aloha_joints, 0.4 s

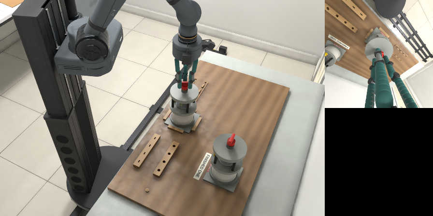R joints 63 -76 22 119 -12 45 117, 440 -67 232, 1 0 -100, -90 43 -1, 30. Torso joints 907. Base. Camera 482 -1013 1070, -9 69 -72, 99 13 0
[1.095, -1.325, 0.389, 2.075, -0.203, 0.781, 2.048, 0.23, 0.907, 0.000, 0.000, 0.000]

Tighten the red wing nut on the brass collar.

[1.077, -1.307, 0.333, 2.057, -0.229, 0.868, 2.023, 0.23, 0.907, 0.000, 0.000, 0.000]
